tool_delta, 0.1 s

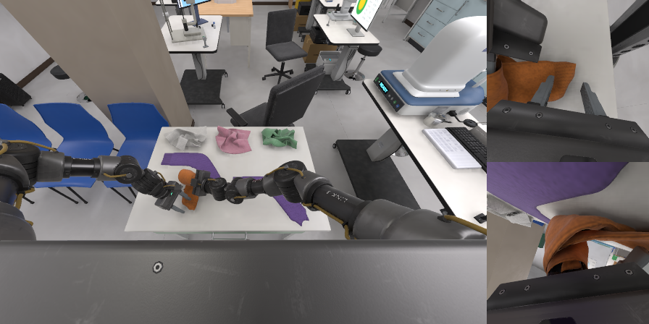R -266 702 350, -82 39 43, -19 53 -83, 4. L -265 726 229, 43 89 -14, -31 0 -95, 51. Base. Camera 1553, 0 85 53, 100 0 0

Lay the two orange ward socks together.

R500500500500500500502 L497500505500500500500 B500500500
